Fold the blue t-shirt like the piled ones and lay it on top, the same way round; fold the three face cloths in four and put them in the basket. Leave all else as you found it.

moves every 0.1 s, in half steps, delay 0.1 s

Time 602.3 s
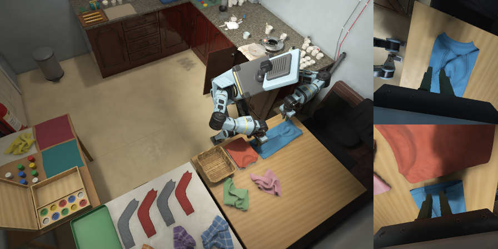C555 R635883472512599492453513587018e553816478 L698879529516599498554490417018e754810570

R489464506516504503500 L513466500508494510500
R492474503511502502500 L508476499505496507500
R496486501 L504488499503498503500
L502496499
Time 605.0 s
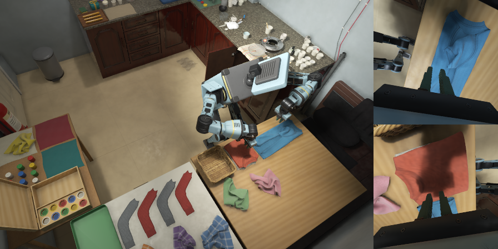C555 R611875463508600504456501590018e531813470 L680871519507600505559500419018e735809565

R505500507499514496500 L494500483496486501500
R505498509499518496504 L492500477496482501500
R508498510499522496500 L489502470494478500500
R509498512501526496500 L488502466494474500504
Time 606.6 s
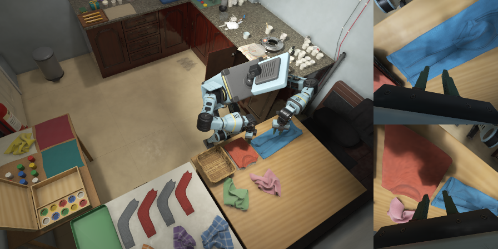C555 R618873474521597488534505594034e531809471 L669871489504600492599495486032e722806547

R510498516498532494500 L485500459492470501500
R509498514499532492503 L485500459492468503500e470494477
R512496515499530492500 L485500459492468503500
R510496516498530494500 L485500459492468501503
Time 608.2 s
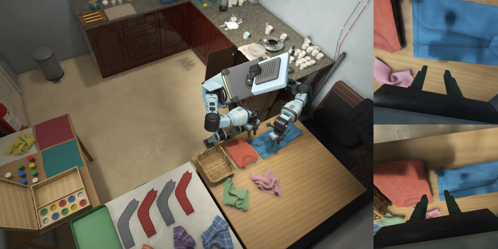C555 R624871483520594472581500559041e543807469 L661872467509598481590500544042e706807535

R510530503503504503500 L484528487503496501500
R515536505503504503500 L480536486503496503500e475518479
R517540505503504503500 L479540482503496503500
R515540505503504503500 L479540482503494503500
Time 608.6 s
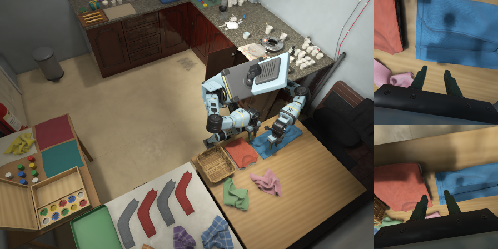C555 R626877484518595473582500557041e547810468 L658877464508598483589501547042e703810532

R515540507503504503500 L477540483503494503500
R515540507503504503500 L477540483503496501500
R517540505503504503500e530516495 L479540482503496501500
R517538505503504503500e528514496 L479538482501494504500
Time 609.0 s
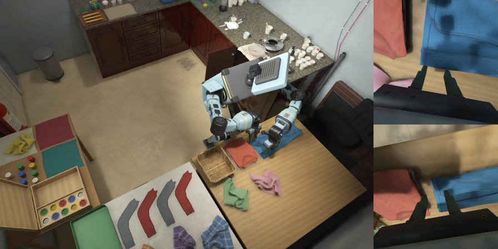C555 R629886485515596475584501555041e554814466 L653886460507599486587501550042e697816527

R512532504503504503500 L483530487
R508524505503502501500 L488522491501498502500
L494510496
hold
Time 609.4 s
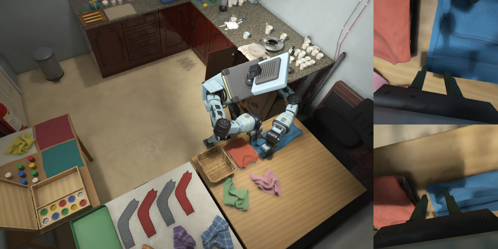C555 R632893486512597477585502553041e560817466 L649892457505599487585502553042e692822524

R500500500
L500500500
hold
R502504499 L499504498
R504508501 L501508497
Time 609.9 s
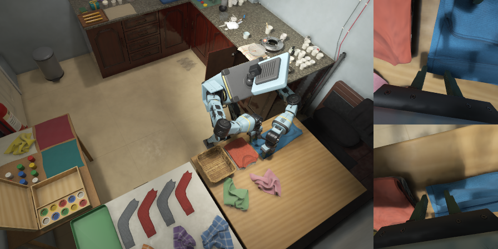C555 R632893486512597477585502553041e560818466 L649893457505599487585502553042e692822524

R504512501 L504510499
R504514501 L504510499501500497500
R504514501 L501510497
R503510501 L499510498
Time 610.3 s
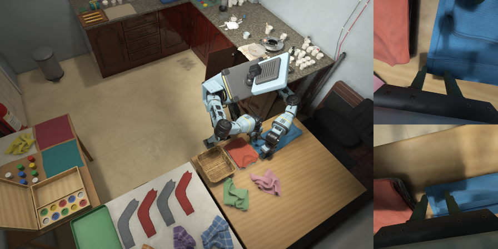C555 R633896486512597477585502553041e561819465 L650895456506599488585502553042e692823524

R503506501500502500500
L500502500
R500500500
hold
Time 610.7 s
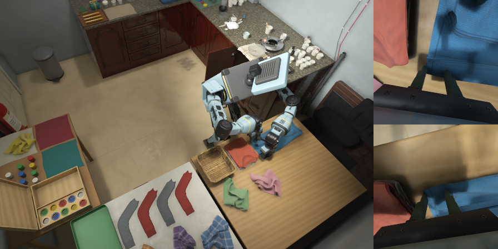C555 R634897486512597477585502552041e562820465 L650896456506599488585501553042e691824523

hold
R500502500 L500502500
R501504497 L500506500
R501506497 L500508500
R502506499 L502508499
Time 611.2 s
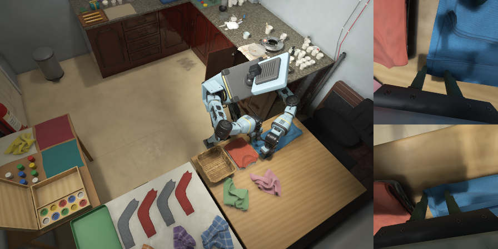C555 R634898486512597477585502552041e562821465 L650897456506599488585501553042e691824523

R500506500 L502508499
R499506498
hold
hold
hold
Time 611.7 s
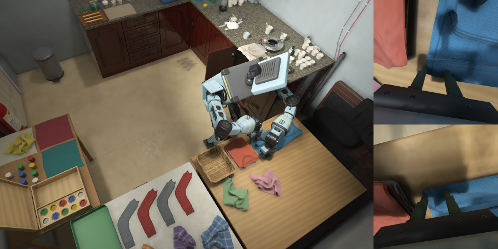C555 R634898486512597477585501552040e562821465 L650897456506599488585501553042e691825523

R501506497501500502494 L500506500500500500494
R502506499 L503508501
R503506501500500500493 L504506501500500500490
R505506502 L507506502
R505506502501500502496 L507508502500500500497
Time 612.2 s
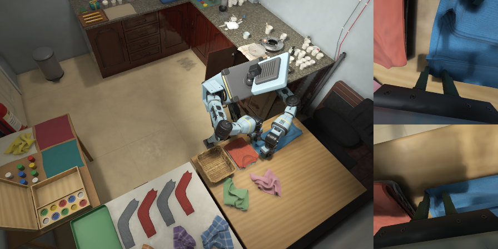C555 R634898486513597477585501552030e562821465 L650897456506599487585502553030e692825523

R505506502 L508506504
R505506502500500500495 L508506504502500499494
R505506502500500500500 L508508504
R503506503501500502496 L507508502500500500495
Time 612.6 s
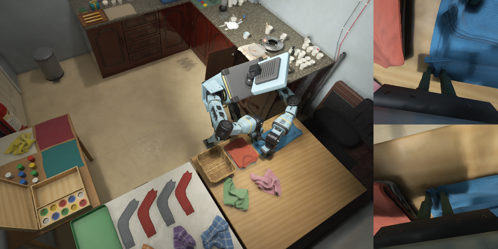C555 R635898487512597477585501552021e564821465 L651897457506599487585502553022e693825524

R505506502 L508508504
R505506502500500500495 L508508504499500498495
R503508503 L508506504
R503508503501500502496 L508508504502500499496
